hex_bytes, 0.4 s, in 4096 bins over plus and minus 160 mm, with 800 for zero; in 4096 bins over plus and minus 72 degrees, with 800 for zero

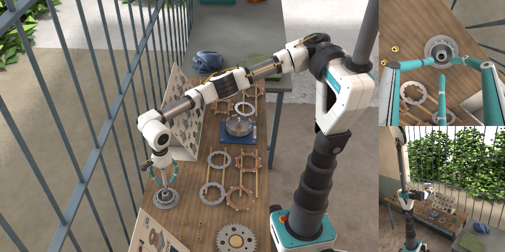R -155 1171 903, 1 100 0, -15 0 99, 41, tips 0 -27 199, 23 13 199, -24 14 200. Base. Camera 1257, -4 68 73, 100 5 0

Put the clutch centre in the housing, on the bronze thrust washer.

8257E480B800800800C30800800800800800800800800800800800800
